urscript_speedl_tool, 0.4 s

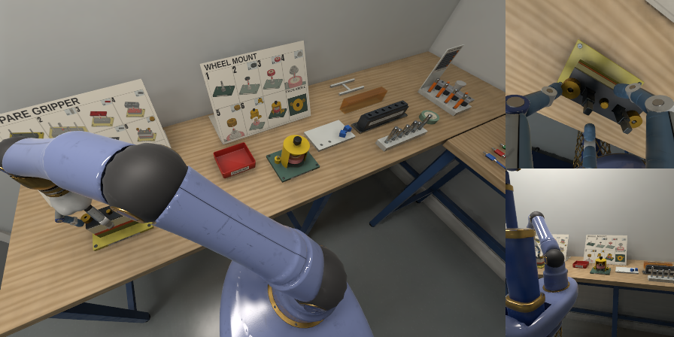R -422 565 252, 0 100 -1, 90 0 43, 76, tips 0 -49 147, 39 23 147, -39 22 146. Base. Head -14 54. Camera 666, 0 81 59, 100 0 0

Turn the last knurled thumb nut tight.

speedl(in_tool([0.022, -0.037, 0.001, 0.00, 0.00, 0.00]), a=5)
rq_move(125)
set_thumb([0.000, 0.007, 0.001])
set_index([0.000, 0.000, 0.000])
set_middle([0.000, 0.000, 0.000])
set_base([0.000, 0.001, -0.004])
set_head([0.00, 0.00])
